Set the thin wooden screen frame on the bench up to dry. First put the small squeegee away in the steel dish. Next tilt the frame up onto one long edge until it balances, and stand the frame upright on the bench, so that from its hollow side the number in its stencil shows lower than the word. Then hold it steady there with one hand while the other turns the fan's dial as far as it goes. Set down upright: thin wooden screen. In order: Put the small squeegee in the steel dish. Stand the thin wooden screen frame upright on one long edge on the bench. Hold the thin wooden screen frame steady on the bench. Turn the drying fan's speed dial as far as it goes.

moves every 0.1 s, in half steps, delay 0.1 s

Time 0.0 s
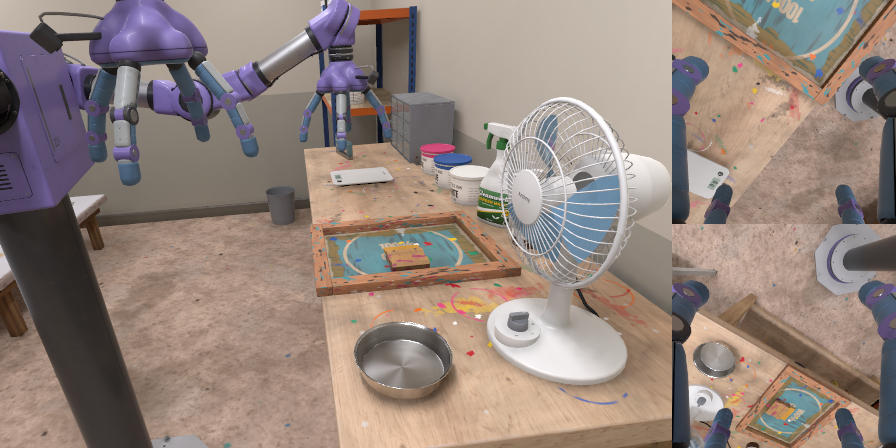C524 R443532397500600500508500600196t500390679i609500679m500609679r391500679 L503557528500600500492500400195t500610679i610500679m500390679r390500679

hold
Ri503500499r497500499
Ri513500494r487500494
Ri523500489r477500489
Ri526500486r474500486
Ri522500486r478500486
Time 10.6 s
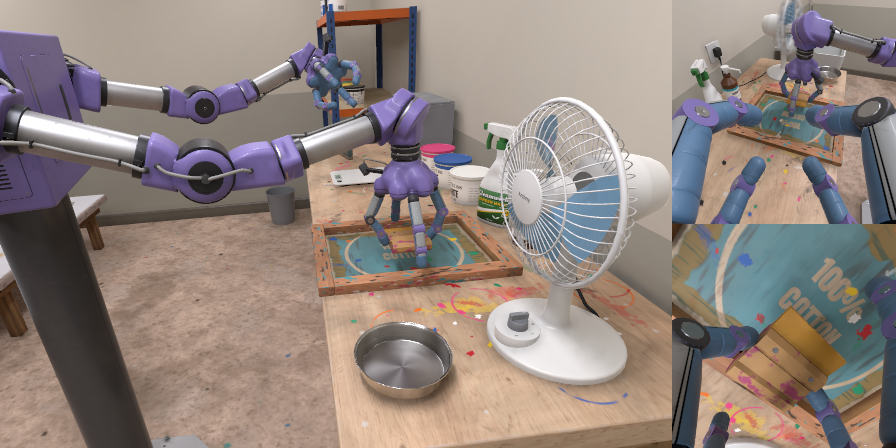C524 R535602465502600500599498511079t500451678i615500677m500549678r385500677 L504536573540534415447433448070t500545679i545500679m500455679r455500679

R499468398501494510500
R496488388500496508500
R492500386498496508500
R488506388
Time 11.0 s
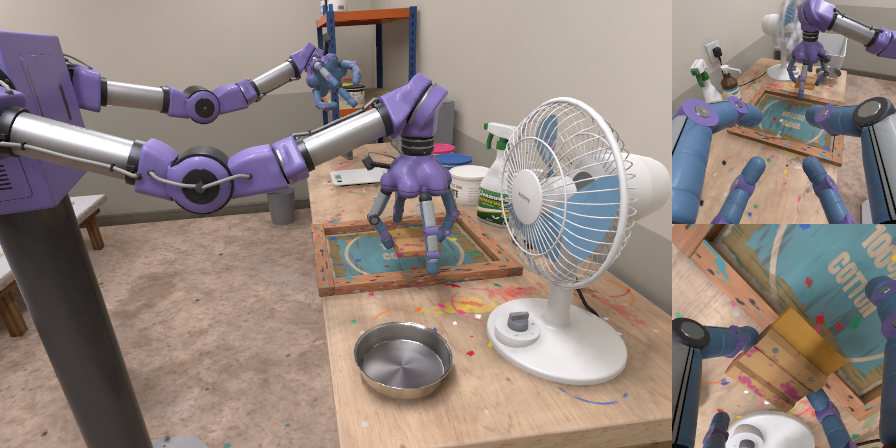C524 R534596443497600500599503515079t500451678i615500677m500549678r385500677 L504536573540534415447433448070t500545679i545500679m500455679r455500679

R486506391498498502500
R482504391
R482498391498500498500
R480496391500502496500
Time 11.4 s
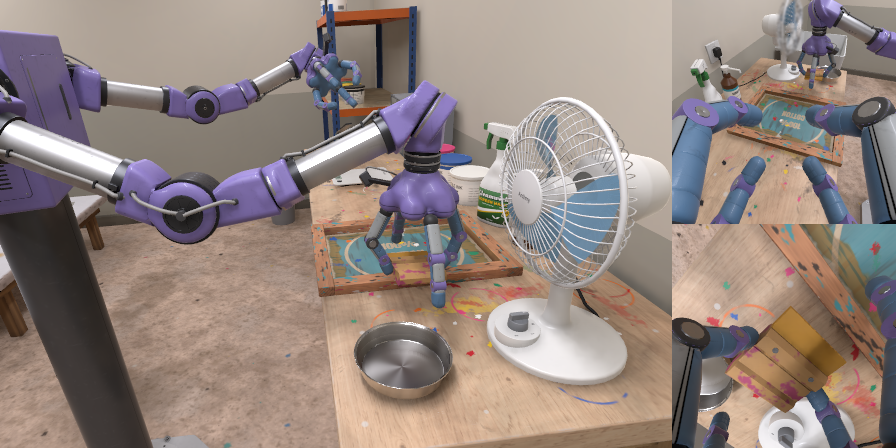C524 R531597420496600500599504516079t500451678i615500677m500549678r385500677 L504536573540534415447433448070t500545679i545500679m500455679r455500679

R476496391500504494500
R470500393500504494500
R467506398502504496500
R469516409502506498500
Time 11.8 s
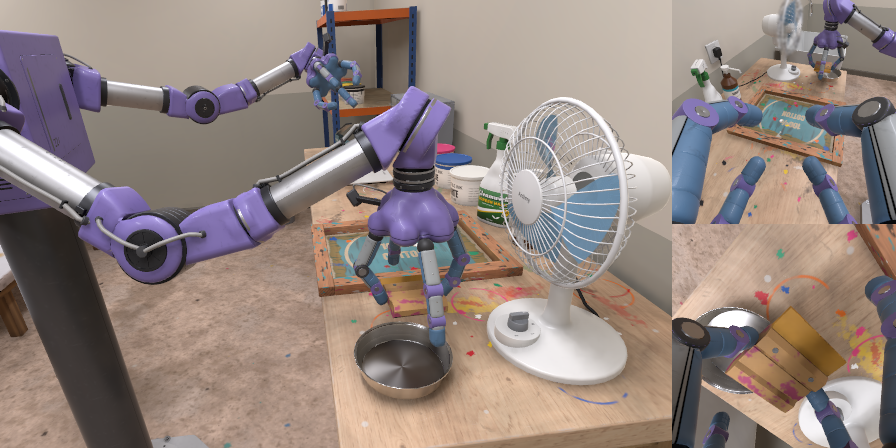C524 R526596397501600499599499514079t500451678i615500677m500549678r385500677 L504536573540534415447433448070t500545679i545500679m500455679r455500679

R474522425500506502500
R481520451
R488514469500502502500
R495508486500502502500
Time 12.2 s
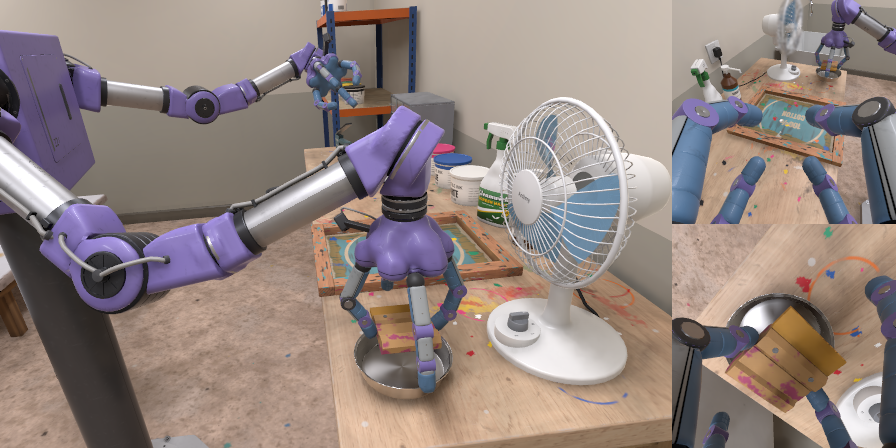C524 R521600383500600500599500511079t500451678i615500677m500549678r385500677 L504536573540534415447433448070t500545679i545500679m500455679r455500679

hold
hold
hold
R500506500
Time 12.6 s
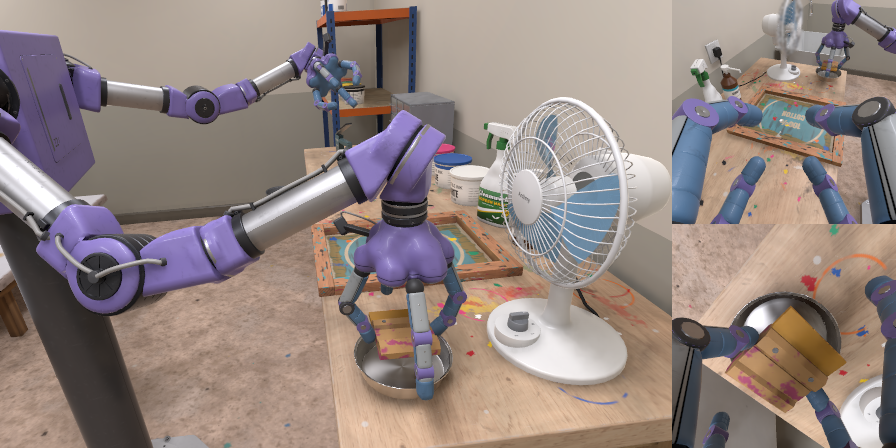C524 R520601382500600500600500510079t500451678i615500677m500549678r385500677 L504536573540534415447433448070t500545679i545500679m500455679r455500679

R500514500
R498524500
R498532500500500498500
R498536502
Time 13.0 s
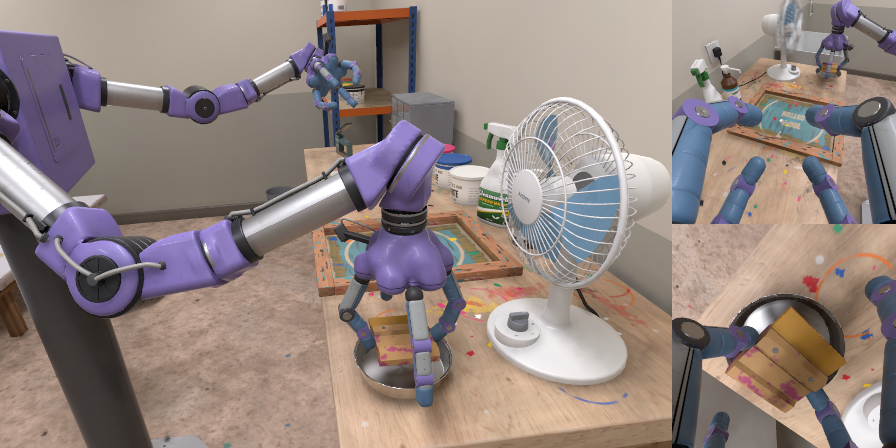C524 R520605382499600500600501510079t500451678i615500677m500549678r385500677 L504536573540534415447433448070t500545679i545500679m500455679r455500679

R500534500
R500528500
R500522500
R500514502
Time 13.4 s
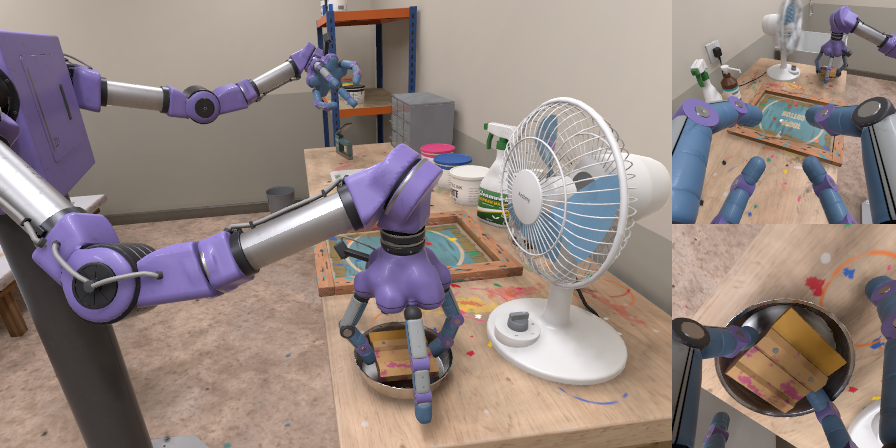C524 R520612382500600500599500510079t500451678i615500677m500549678r385500677 L504536573540534415447433448070t500545679i545500679m500455679r455500679

R500510500
hold
hold
hold
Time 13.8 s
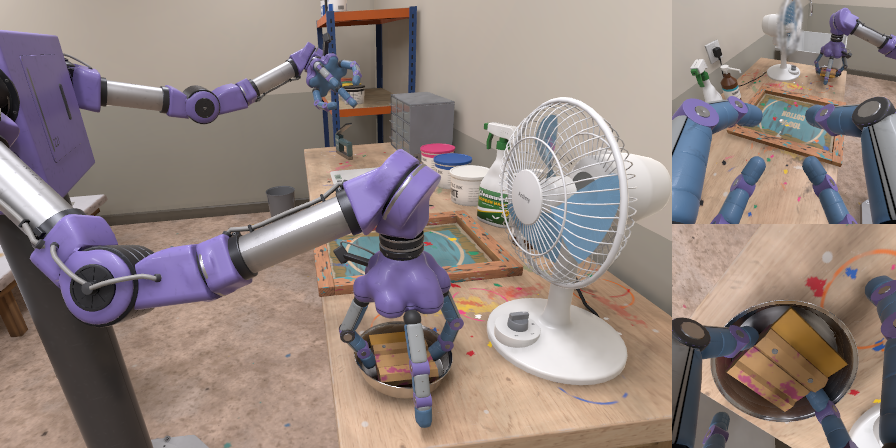C524 R520613382501600500599499510079t500450678i615500677m500549678r385500677 L504536573540534415447433448070t500545679i545500679m500455679r455500679

Rt500514496m500481494
Rt500505499m500493498
Rt500499500m500501500
Rt500497500m500503500
Rt500496500m500505500
Rt500494500i513500493m500508500r486500493
Ri517500491m500509500r481500489
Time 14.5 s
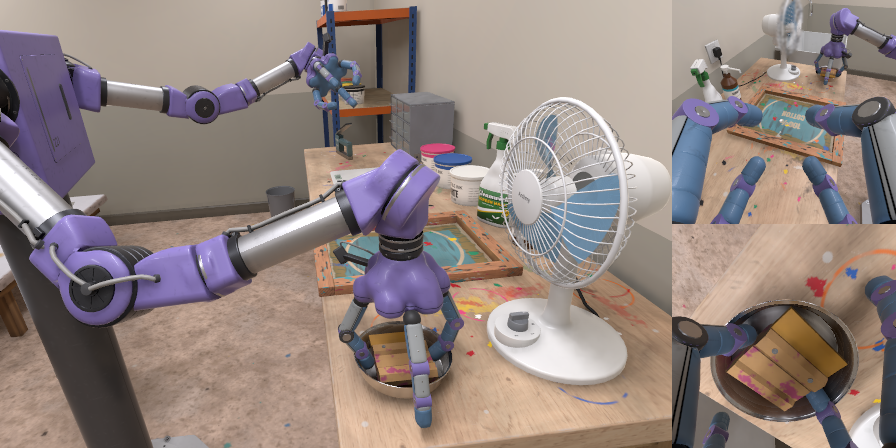C524 R520613382501600500599499510084t500447679i615500677m500550678r385500677 L504536573540534415447433448070t500545679i545500679m500455679r455500679

Rt500495500i522500488m500510501r477500485
Ri515500490m500511501r484500489
Rt500494501i513500490m500512502r488500491
Rm501513502r492500494
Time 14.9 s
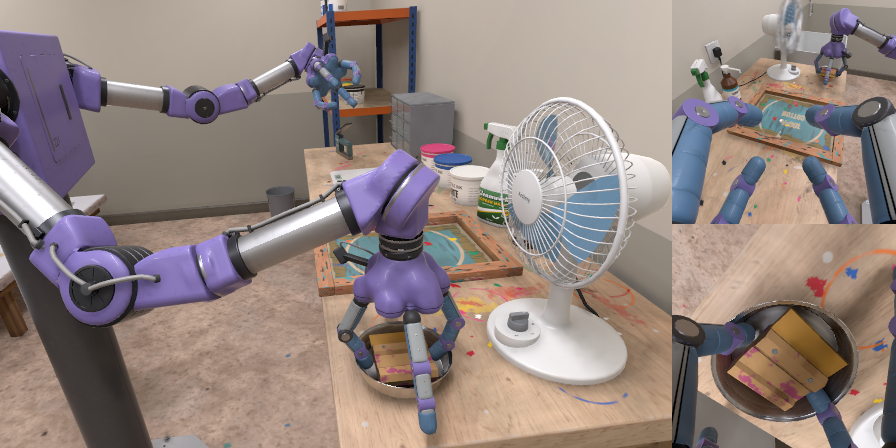C524 R520613382501600500599499510086t500446678i638500665m500551678r362500664 L504536573540534415447433448070t500545679i545500679m500455679r455500679

Rt500493501i506500495m501514502
Rm501515502
Rt500492501m501516502
Ri505500496m501517502
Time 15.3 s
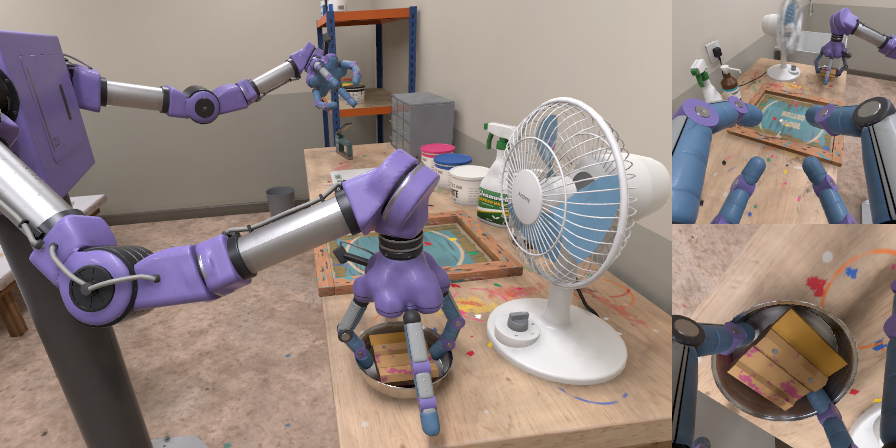C524 R520613382501600500599499510087t500445678i640500663m500552678r354500658 L504536573540534415447433448070t500545679i545500679m500455679r455500679

Rt500491501i505500496m501517502
Rm501518502
Rt500490502m501518502
Ri502500498m501519502
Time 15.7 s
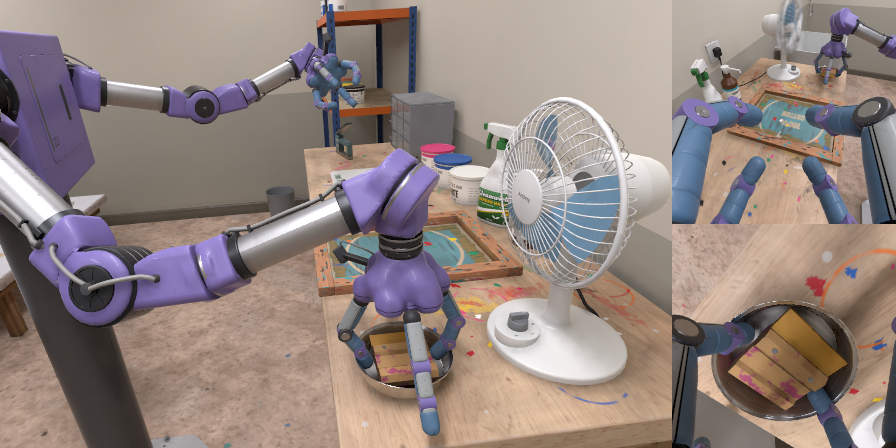C524 R520613382502600500599498510089t500445678i644500659m500553678r354500658 L504536573540534415447433448070t500545679i545500679m500455679r455500679

Rt500490502m500520502
R500504502t500490501
R500500502t500489501i503500497m500521502
R500494500m501521501
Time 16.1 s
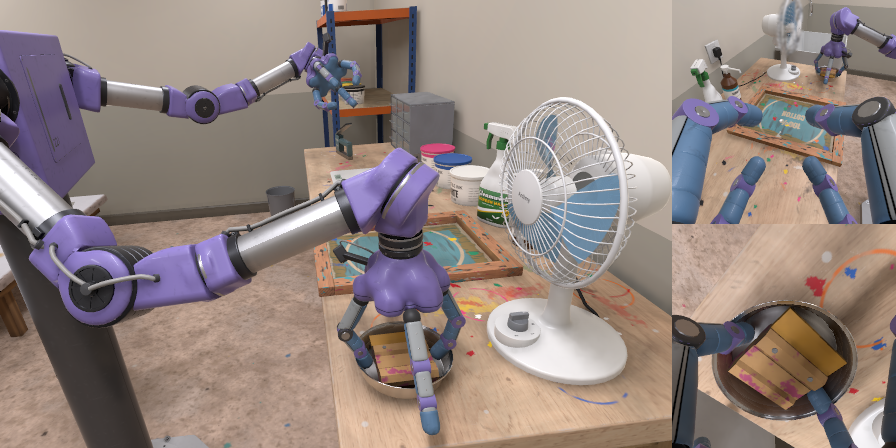C524 R520613382502600500599498510091t500444679i644500660m499555679r354500658 L504536573540534415447433448070t500545679i545500679m500455679r455500679

R500480500t500489501m502520501
R500464500m502518501
R500456500t500495500i502500498m501509500
R500454500t500510498i500500499m500484497r502500502
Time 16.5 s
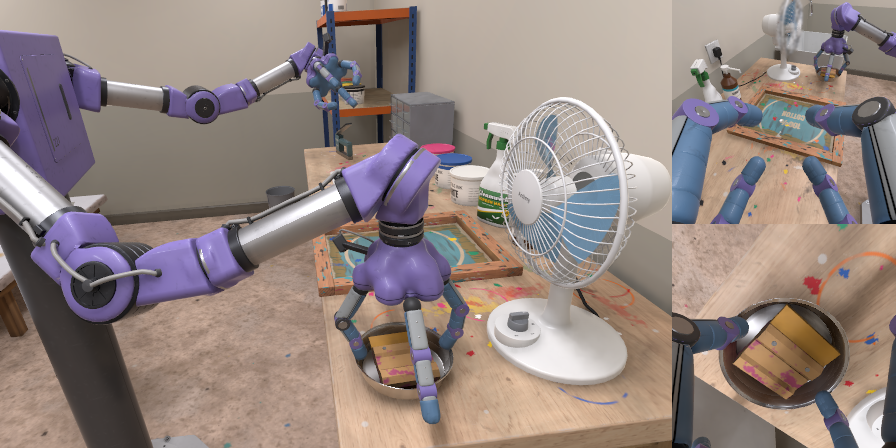C524 R520607382501600500600499510117t500435680i644500660m501571680r354500658 L504536573540534415447433448070t500545679i545500679m500455679r455500679

R500462500t500521496i496500503m499468494r506500505
R500474500t500503500i503500497m500499500r499500499
R500488500t500497501m500501501r498500498
Rt500493502i510500491m500507502
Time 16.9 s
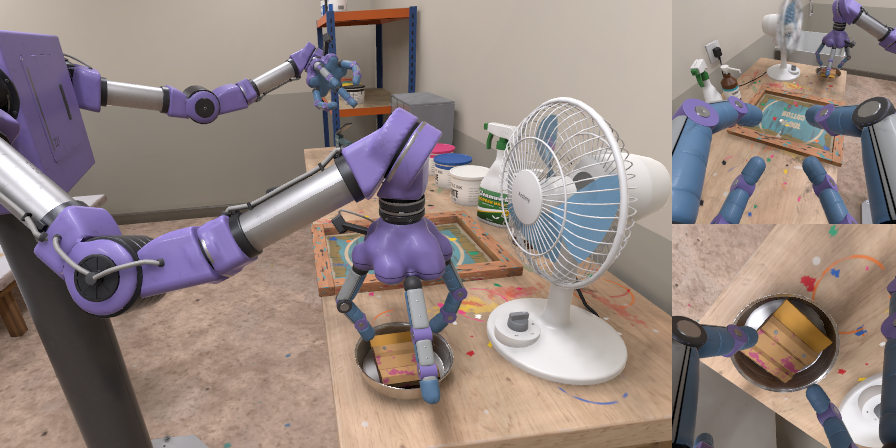C524 R520600382501600500599499510089t500447678i638500664m500555678r357500660 L504536573540534415447433448070t500545679i545500679m500455679r455500679

hold
Ri505500496
Ri504500496
Rt500494502i499500500m500506502r504500503
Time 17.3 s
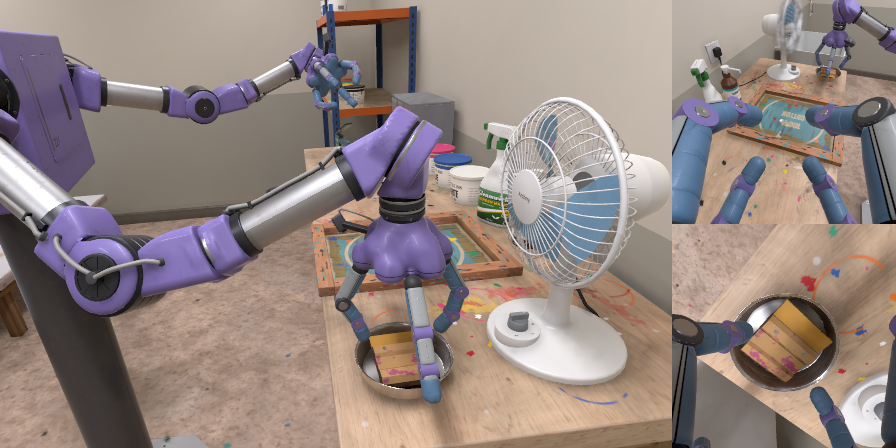C524 R520600382500600500599500510096t500443679i644500659m500558679r354500658 L504536573540534415447433448070t500545679i545500679m500455679r455500679

Rt500481504i487500510m500522504r515500511
Rt500460503i474500517m500540503r527500517
Rt500458499i469500518m500542499r530500517
Rt500468496i476500512r523500512
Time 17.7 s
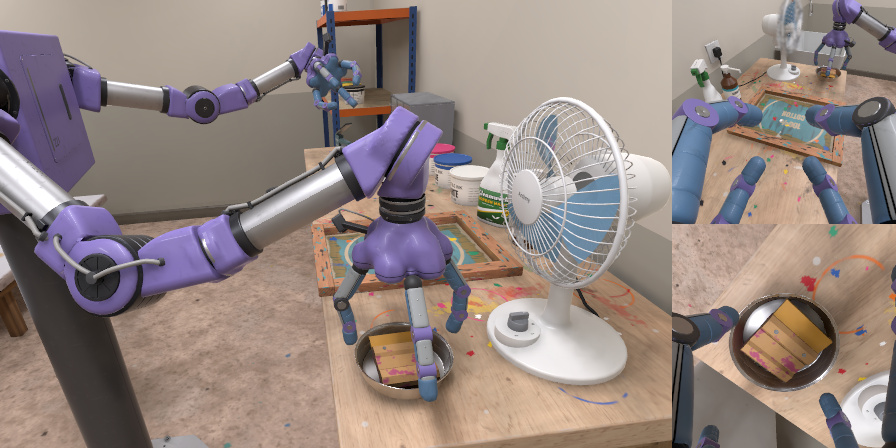C524 R520600382500600500600500510152t500414683i628500670m500586683r373500670 L504536573540534415447433448070t500545679i545500679m500455679r455500679

Rt500484496m500517496
Rt500495498
Rt500497499
Rr501500500
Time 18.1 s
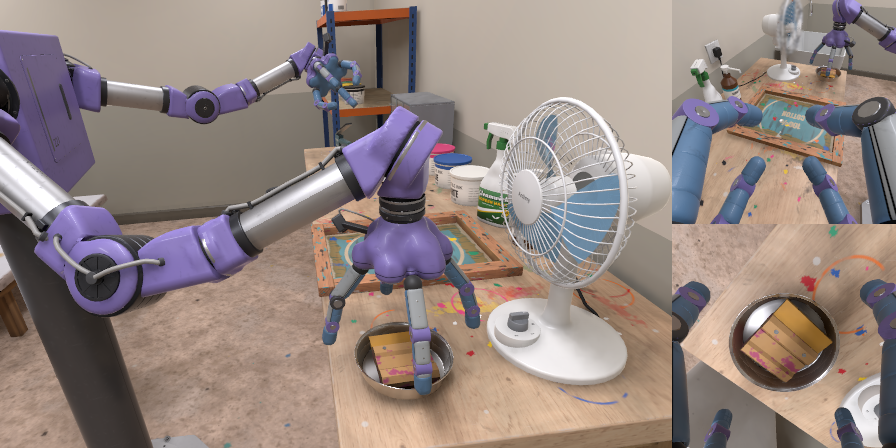C524 R520600382500600500600500510196t500392679i611500679m500609679r390500679 L504536573540534415447433448070t500545679i545500679m500455679r455500679

Rt500504500i494500500m500496500r505500500
R502496504500502500500t500513500i487500500m500488500r512500500
R507494512498504500500r511500500
R511488521498508498500t500509500i489500500m500490500r510500500
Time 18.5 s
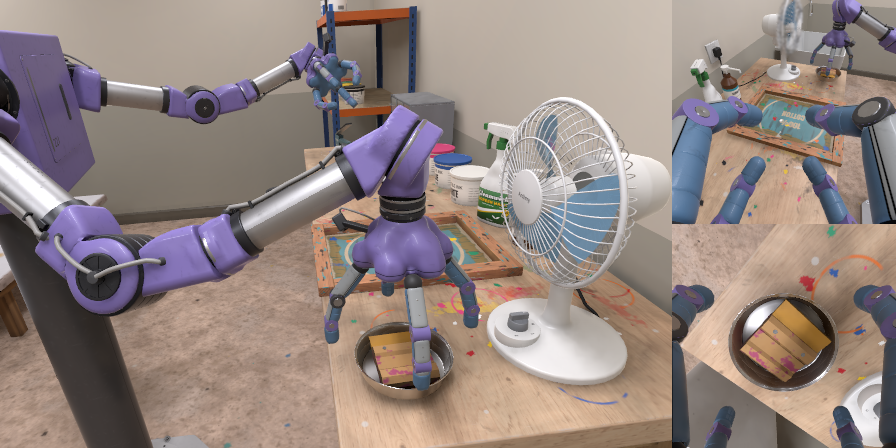C524 R520599383500600500600500509183t500399679i601500679m500601680r398500680 L504536573540534415447433448070t500545679i545500679m500455679r455500679

R514484529498512498500t500505500i489500500m500490500r510500500
R516482535498514498500t500505500i488500500m500489500r510500500
R516484539498514496500t500505500i489500500m500489500r510500500
R516486541498512496500t500507500i489500500m500489500r510500500
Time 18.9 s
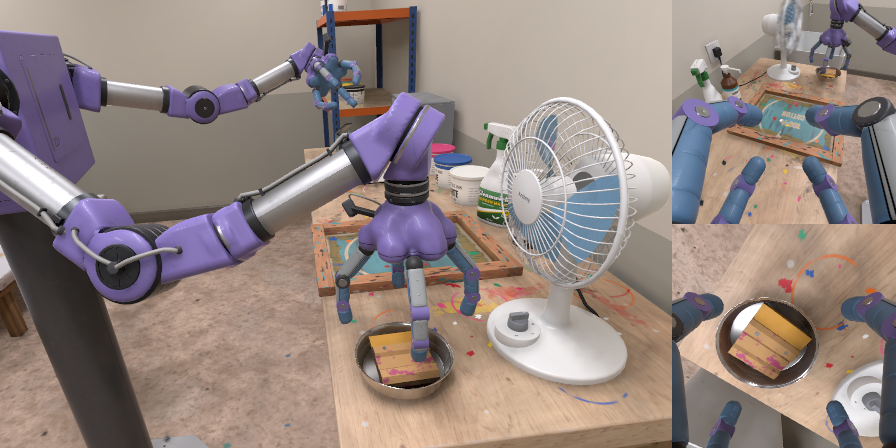C524 R524596389502600498600498500162t500407679i588500679m500589679r410500679 L504536573540534415447433448070t500545679i545500679m500455679r455500679

R514488541500512498500t500508500i488500500m500489500r511500500
R514490543500514498500t500508500i488500500m500489500r511500500
R514492543500514498500t500508500i488500500m500489500r511500500
R512494541500514498500t500508500i488500500m500489500r511500500
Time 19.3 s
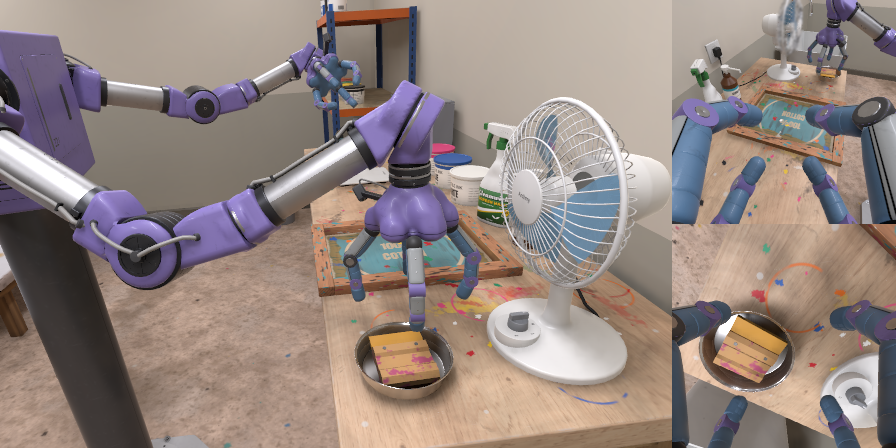C524 R527594398503600497599496490140t500416679i574500679m500576679r423500679 L504536573540534415447433448070t500545679i545500679m500455679r455500679

R510496544500514498500t500509500i488500500m500488500r511500500
R508500544500514498500t500509500i488500500m500488500r512500500
R506502544500514500500t500509500i495500500m500489500r512500500
R506502544502516500500t500511500i495500500m500495500r505500500
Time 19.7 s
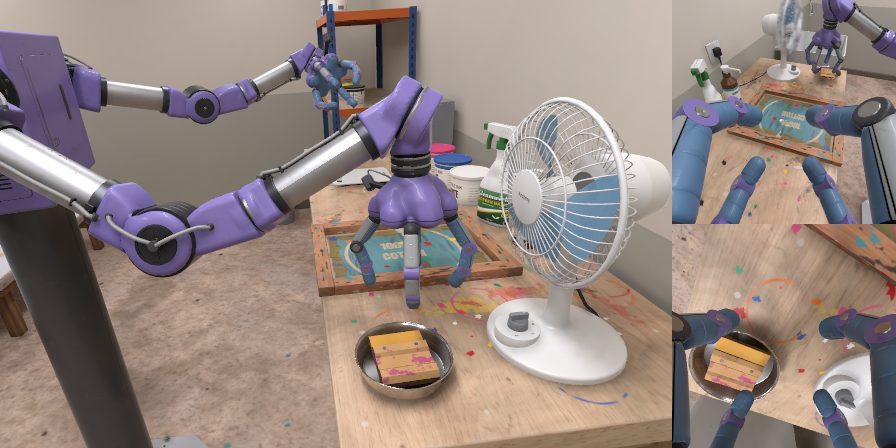C524 R529594407504600497598495480116t500427679i561500679m500563679r436500679 L504536573540534415447433448070t500545679i545500679m500455679r455500679

R504504544502516500500t500512500i497500500m500496500r506500500
R502510544502514500500t500512500
R502512544502514500500t500503499i492500498m500492498r509500498
R500512544502514500500t500503500i499500500m500499500r501500500
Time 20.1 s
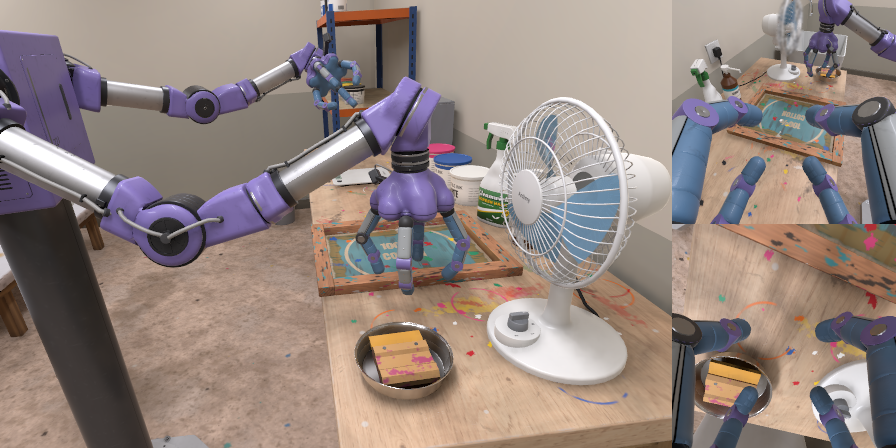C524 R530595417503600498595496469097t500441679i557500679m500558679r443500679 L504536573540534415447433448070t500545679i545500679m500455679r455500679

R498512542502514502500t500502500r499500500
R498514542502514502500
R500514542502514502500m500501500
R498516540502516502500
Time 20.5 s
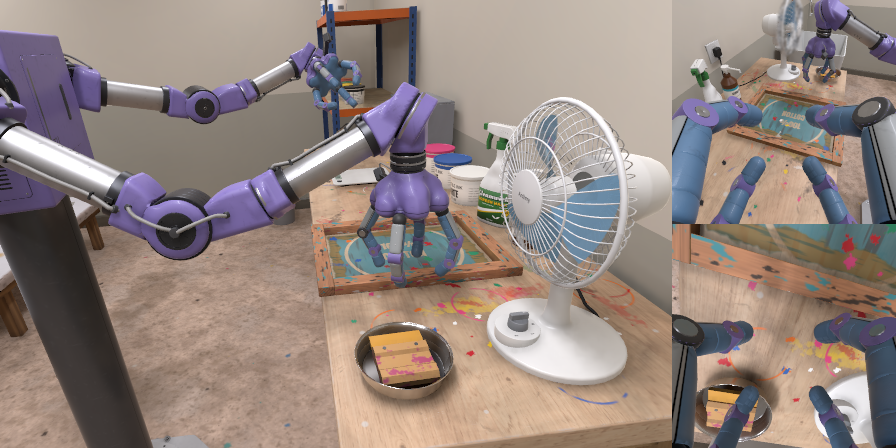C524 R530598426502600499591498459094t500443679i556500679m500557679r443500679 L504536573540534415447433448070t500545679i545500679m500455679r455500679

R496516542504516502500
R496516542504514500500
R496514542504514500500
R496516542502514502500
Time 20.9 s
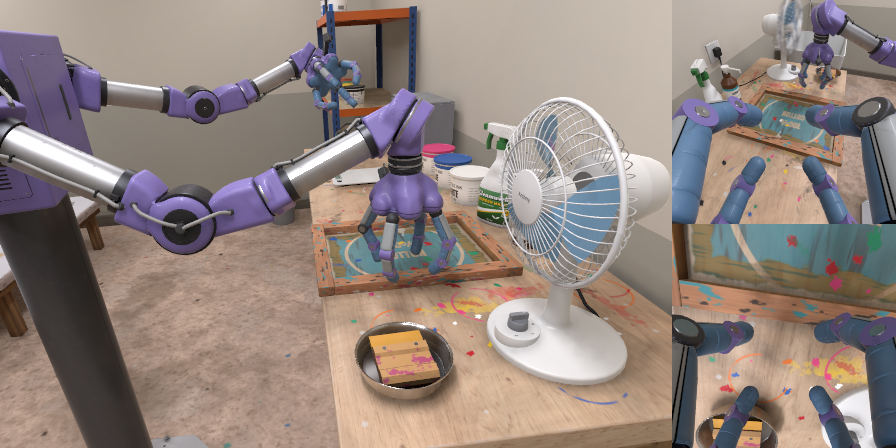C524 R529601435501600501586499448094t500444679i556500679m500556679r443500679 L504536573540534415447433448070t500545679i545500679m500455679r455500679

R498514540502514502500
R498512538504514502500
R498510530502512502500
R499506522502508500500
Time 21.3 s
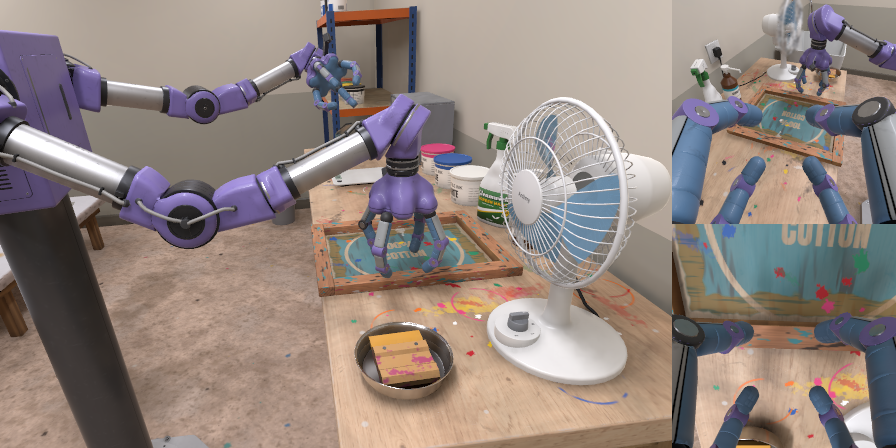C524 R528604443500600503580502440094t500444679i556500679m500556679r443500679 L504536573540534415447433448070t500545679i545500679m500455679r455500679

R499502516502504500500
hold
hold
hold
R500510500
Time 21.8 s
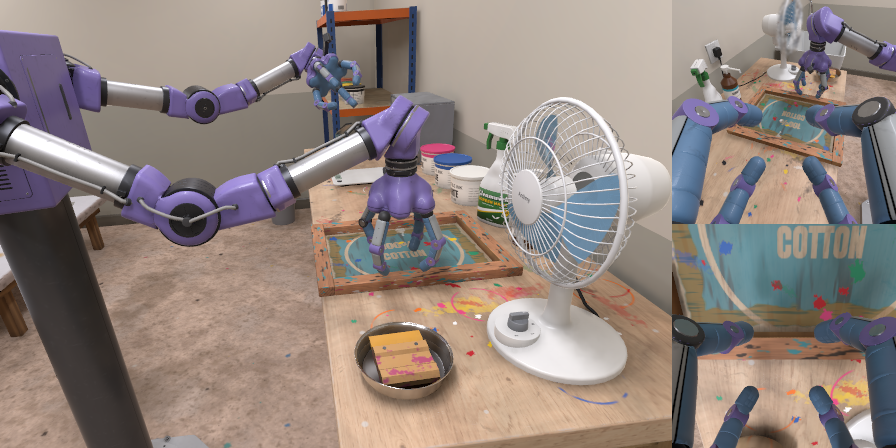C524 R528605446499600504578503437094t500444679i556500679m500556679r443500679 L504536573540534415447433448070t500545679i545500679m500455679r455500679

R502522500t500506500i494500500m500494500r506500500
R502536500t500512500i488500500m500488500r512500500
R500544500t500512500i488500500m500488500r512500500
R500548502t500512500i487500500m500488500r513500500
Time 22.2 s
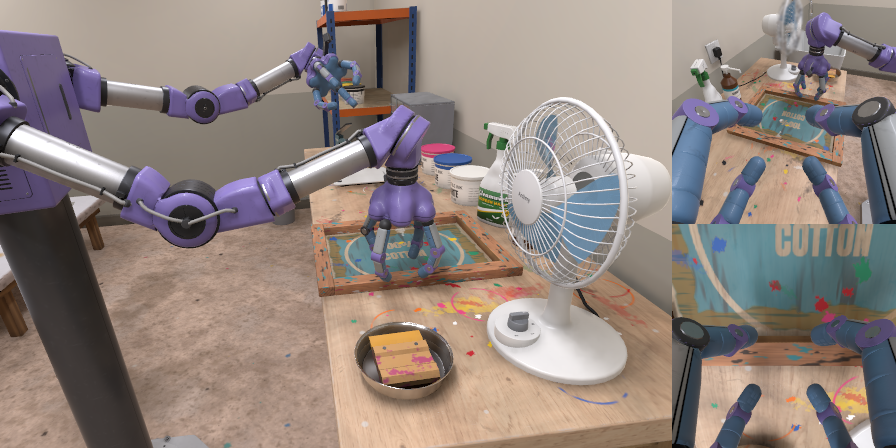C524 R528610446499600504578503437079t500452679i549500679m500550679r450500679 L504536573540534415447433448070t500545679i545500679m500455679r455500679

R500542502t500512500i487500500m500487500r513500500
R500528500500502498500t500512500i487500500m500487500r513500500
R500516500t500512500i487500500m500487500r513500500
R500508500t500501500i494500500m500487500
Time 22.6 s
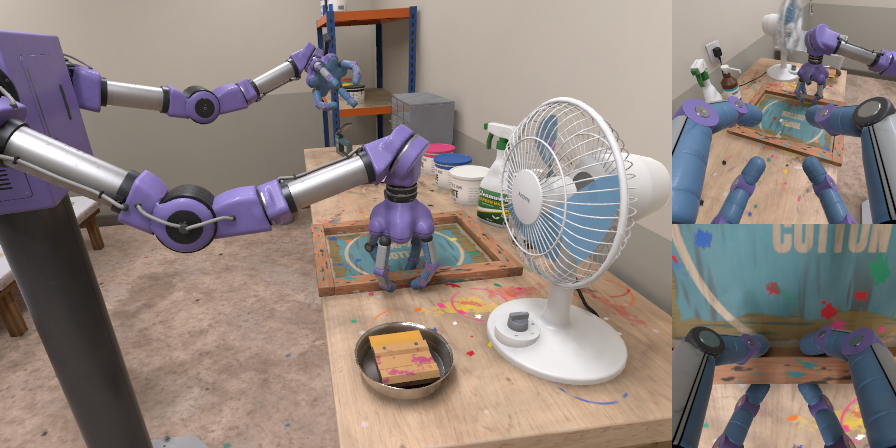C524 R528618446500600503577502437051t500465679i536499680m500536680r464500680 L504536573540534415447433448070t500545679i545500679m500455679r455500679

Rt500512494i483501492m501483492r517499492
Rt500524486i467502480m502468480r533499480
Rt500534479i456503468m503458468r543497469
Ri461506473m507461473r539493473
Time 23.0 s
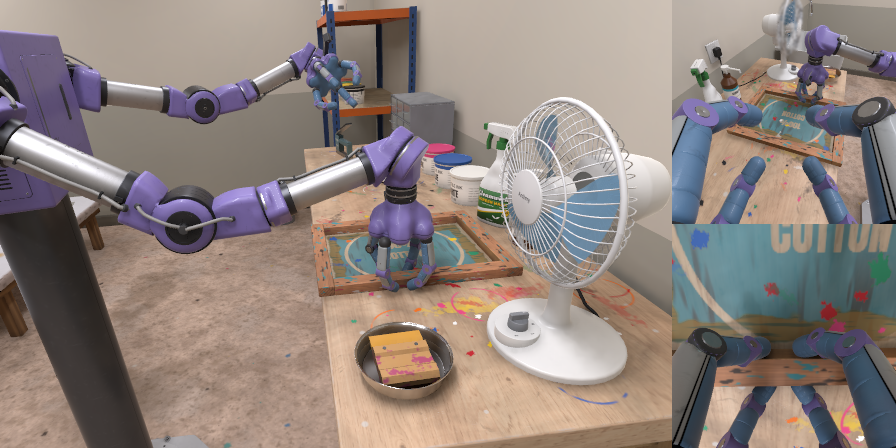C524 R528618446500600503577502437041t500468678i528495677m494528677r471506677 L504536573540534415447433448070t500545679i545500679m500455679r455500679

Rt500529483i468510479m512465476r536488476
Rt500527484i471514481m514466477r535484477
Ri471515481m515466477r535482477
Ri471516481r535481477
R500496500t499527484i471517481m516466477r535479477
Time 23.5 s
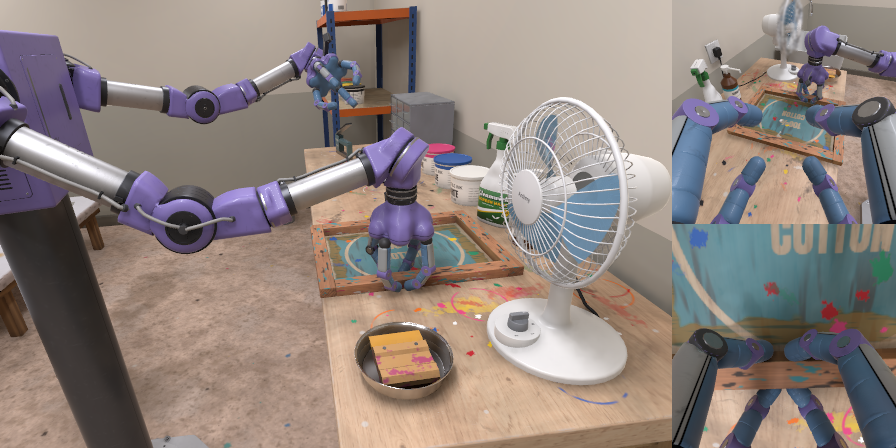C524 R528619446500600503577502436036t500471676i523492673m491526675r473509675 L504536573540534415447433448070t500545679i545500679m500455679r455500679

Rt499527484i471518481m517466477r535478476
R500498502500498500500t499527484i471520481m518466477r535477476
R500498502t499527484i471521480r535475476
Rt499527484i471522480m519466477r535474476
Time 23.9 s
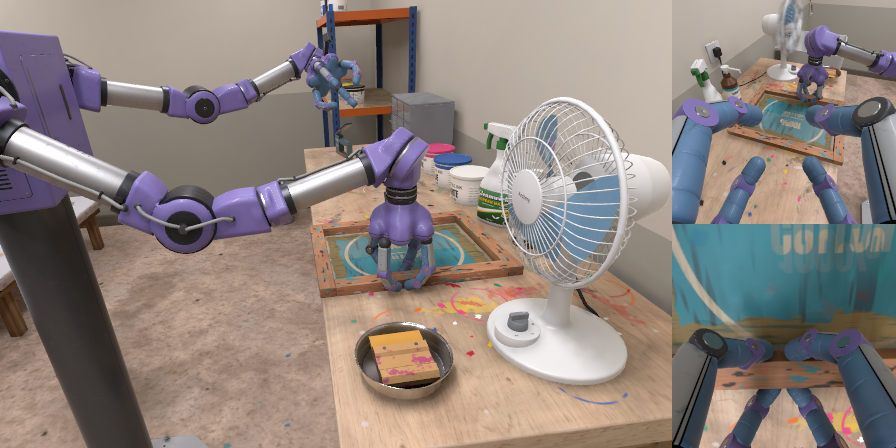C524 R528618446500600503577502437036t500471676i523492674m491526675r473509675 L504536573540534415447433448070t500545679i545500679m500455679r455500679

R500492500500498500500t499527483i471523480m520466477r535473475
R500486500498494500500t499527483i471524480r535471475
R500472502494488498500t498528483i470525479m521466476
R500458504490482499500t498528483i470526479m522466477r535470475
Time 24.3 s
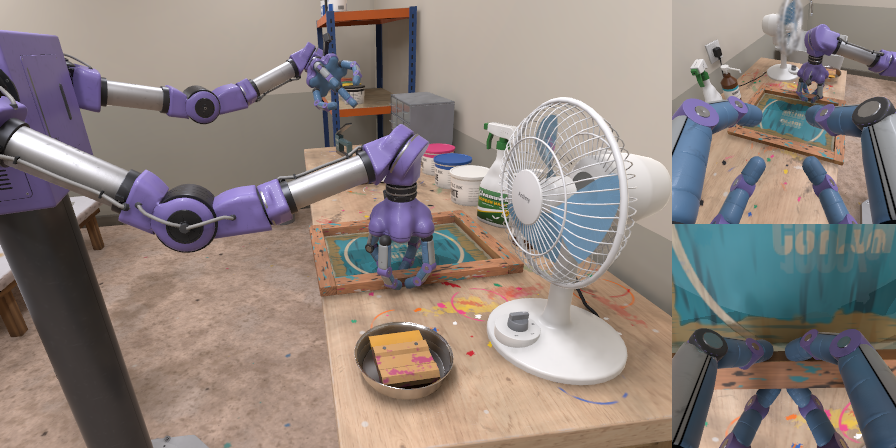C524 R528617446500600502579501439036t500471676i523493674m491527675r473509675 L504536573540534415447433448070t500545679i545500679m500455679r455500679

R502446508488476497500t498528483i470526479m524466476
R505438510486472497500t498528483i470527479m524465476
R505438510484470497500t498528483i470528478m525465476
R507442514484468497500t498528483m525465475r534470475
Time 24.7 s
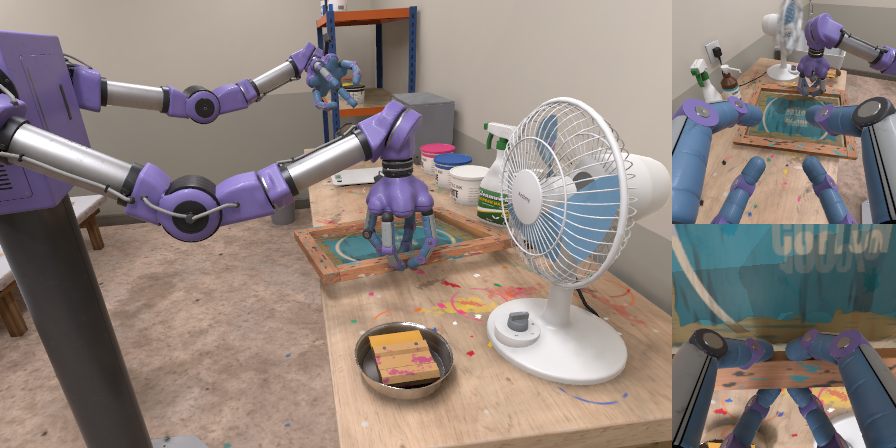C524 R529606447503599490588492453037t500471676i523493674m492527675r473509675 L504536573540534415447433448070t500545679i545500679m500455679r455500679

R509448516486468495500t498528483i469528477m526465475
R509450516486468493500t498528482m527464474
R511450517486468493500t498528482
R513450519486470493500t497528482m528464474
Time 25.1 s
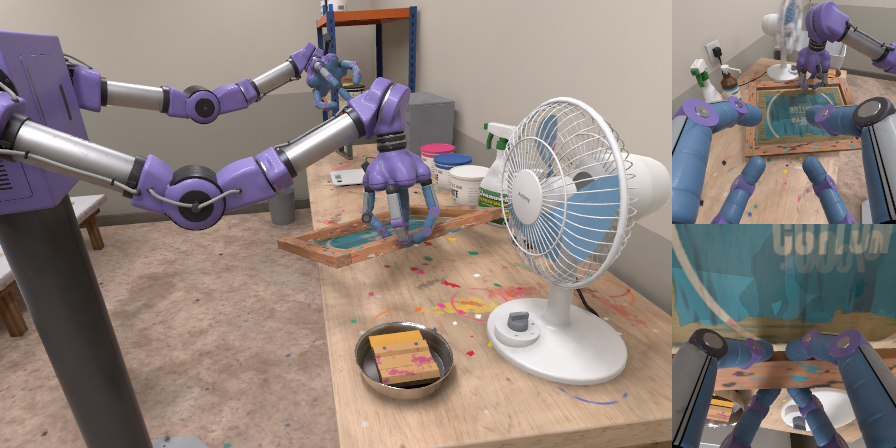C524 R531595450512597479595483476037t500471676i523493674m492527675r473509675 L504536573540534415447433448070t500545679i545500679m500455679r455500679

R513452521486470491500t497528482
R513452519486470491500t497528482m529464473
R513452521488468491500t497528482
R515452523487468489500t497528482
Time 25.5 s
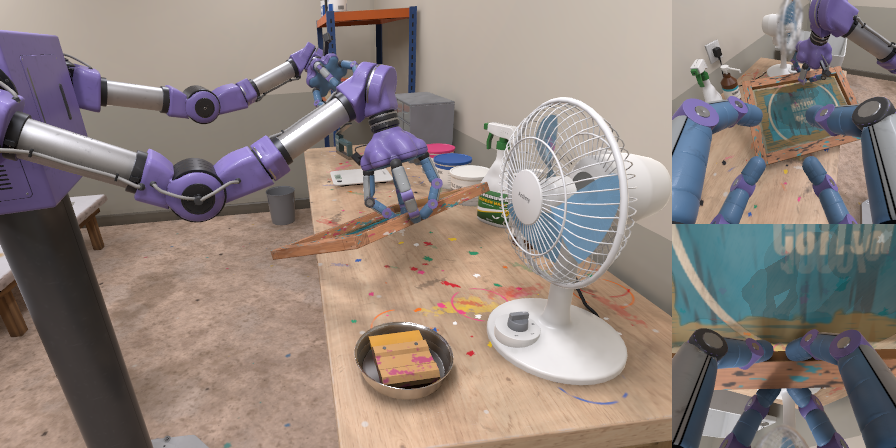C524 R535584454525593472596473499037t500471676i523493674m491527675r473509675 L504536573540534415447433448070t500545679i545500679m500455679r455500679

R515454525487470487500t497528482
R515456525487470487500t497528482m529465474
R517456525487470487500t497528482
R517456527487470487500t497529482
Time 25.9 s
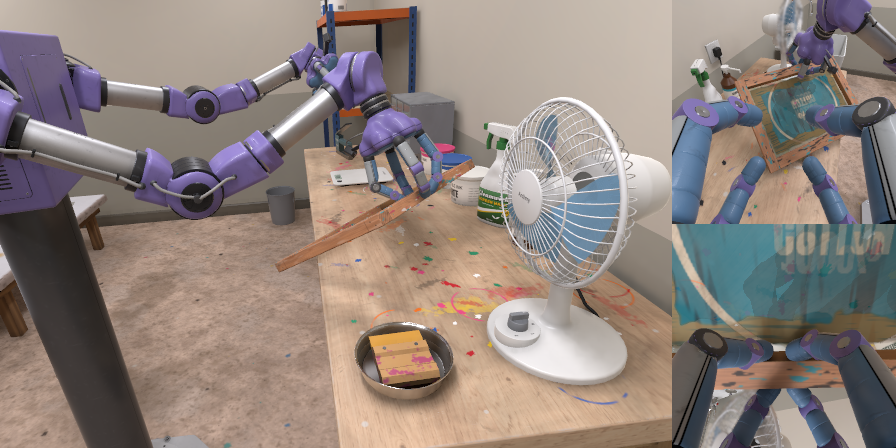C524 R539575459542586470591464522037t500471676i523493674m491527675r473509675 L504536573540534415447433448070t500545679i545500679m500455679r455500679

R517458527489470485500t497529482i470528478
R517462527489470485500t497529482
R517462527489470483500t497529482r535470475
R517462527491470482500t496529482
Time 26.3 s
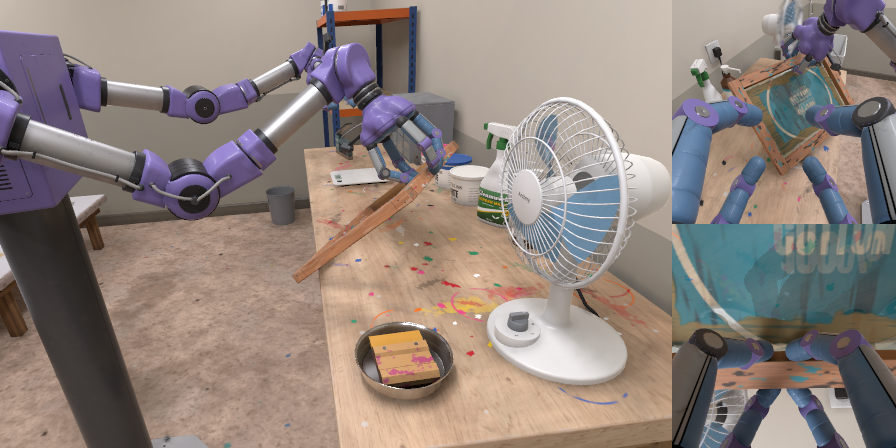C524 R544566465558577474578456544037t500471676i523493674m491527675r473509675 L504536573540534415447433448070t500545679i545500679m500455679r455500679

R515464527491470482500t496529482
R515466527491472480500t496529481r535470474
R515468527493472478500t496529481i471528479
R513470525493472478500t496529481
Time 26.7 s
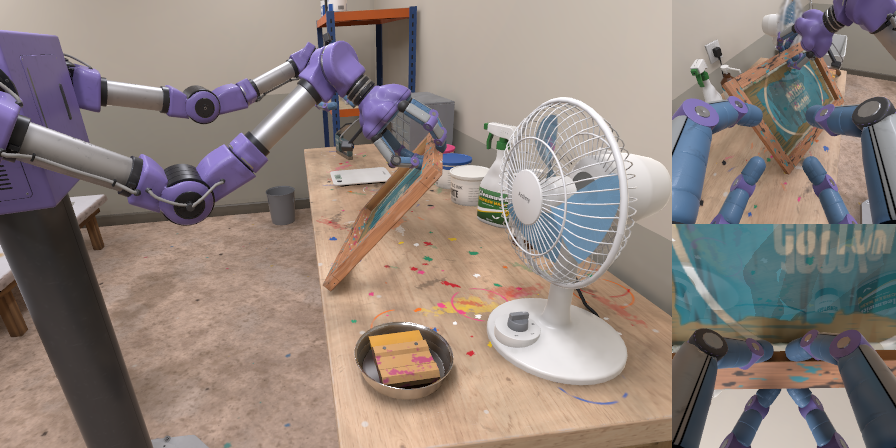C524 R548558471573566483560448560037t500471676i523493674m491527675r473509675 L504536573540534415447433448070t500545679i545500679m500455679r455500679

R511472525495472478500t496529481
R511474525495474478500t496529481
R509476524497474476500t496529482
R507476522497474476500t496529481i472528480r536471474
